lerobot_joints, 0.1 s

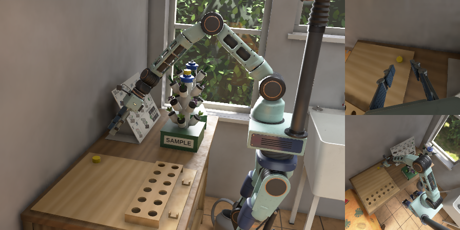R joints -1 44 6 97 58 14 -77, 691 135 157, 50 31 -81, 47 -88 -4, 54. Torso joints 439. Base. Camera 128 1473 790, 20 -91 -36, -97 -23 5
{"j1.pos": -0.6, "j2.pos": 43.8, "j3.pos": 6.4, "j4.pos": 96.6, "j5.pos": 57.5, "j6.pos": 13.6, "j7.pos": -77.0, "grip.pos": 39, "t1.pos": 439.0, "forward.pos": 0.0, "left.pos": 0.0, "turn_left.pos": 0.0}

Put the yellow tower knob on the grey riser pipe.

{"j1.pos": -2.4, "j2.pos": 50.5, "j3.pos": 8.1, "j4.pos": 92.0, "j5.pos": 57.2, "j6.pos": 9.8, "j7.pos": -78.2, "grip.pos": 39, "t1.pos": 439.0, "forward.pos": 0.0, "left.pos": 0.1, "turn_left.pos": 0.0}
